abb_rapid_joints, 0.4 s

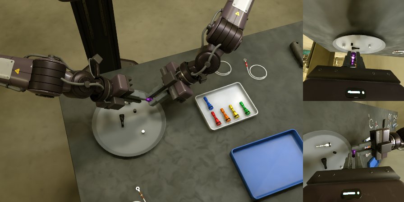R joints 58 42 -71 108 -52 1 152, 438 37 98, 2 73 -68, 12 68 73, 9. L joints 67 60 -88 107 -40 20 46, 440 77 69, 0 -77 -64, 100 0 0, 15. Torso joints 725. Base. Camera 837 -70 824, -45 17 -88, 32 95 1
T_ROB_R: MoveAbsJ [57.9,41.9,-71.3,107.8,-52.2,0.8,151.7], vmax, fine, tool0;
T_ROB_R: g_MoveTo 8.9;
T_ROB_L: MoveAbsJ [66.5,59.9,-88.3,107.2,-40.1,19.8,45.7], vmax, fine, tool0;
T_ROB_L: g_MoveTo 14.6;
Set_torso [724.5];
Set_base [0.0,0.0,0.0];

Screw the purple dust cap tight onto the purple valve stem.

T_ROB_R: MoveAbsJ [57.6,41.9,-71.0,107.8,-52.4,0.9,153.8], vmax, fine, tool0;
T_ROB_R: g_MoveTo 23.9;
T_ROB_L: MoveAbsJ [66.5,59.9,-88.3,107.2,-40.0,19.7,45.8], vmax, fine, tool0;
T_ROB_L: g_MoveTo 0.0;
Set_base [0.1,0.0,0.0];
